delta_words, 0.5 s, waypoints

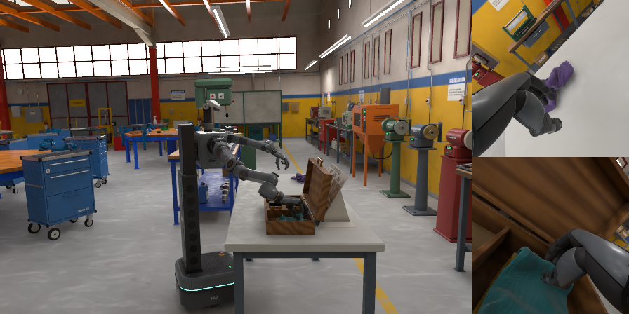R 315 574 1718, 38 92 -7, 90 -39 -18, 21, tips 17 28 123, 25 65 124, 6 65 125, -13 40 66. L 367 526 2832, 5 100 -2, -95 5 31, 39, tips 17 -19 124, 26 -75 125, 6 -75 125, -13 -40 67. Base. Camera 1429, 0 15 99, 100 3 0

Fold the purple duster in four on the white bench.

R left 10 up 54 away 6 tipaway 0 open 6t500497500i500503500m500503500r500501500 L right 0 open 1t500500500i500500500m500500500r500500500 B500500500
